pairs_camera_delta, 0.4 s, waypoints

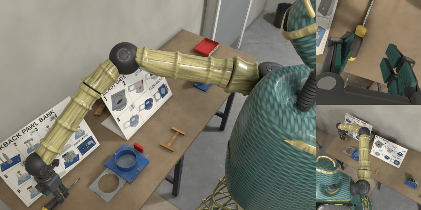R -418 364 1128, 1 68 73, 88 34 -33, 62. Base. Camera 2028, 0 -68 -74

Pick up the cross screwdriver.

position x=-40 y=+26 z=+9 rotation rx=+0.3 ry=+5.2 rz=+6.3 | base forward=+0 left=+0 turn_left=+0.0
